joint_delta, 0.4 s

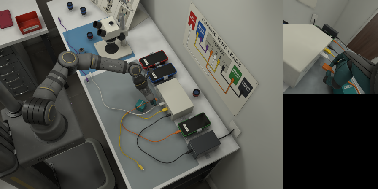R joints -56 93 -71 79 46 51 95, 563 -11 40, 22 -7 -97, -4 -100 6, 5, tips 15 26 90, 15 50 92, 5 38 52. Torso joints 584. Base. Camera 215 -598 1300, 22 45 -87, 90 -43 0

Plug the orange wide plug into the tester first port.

R523510495459494515514495t501507497i501493496m500500501 B500500500
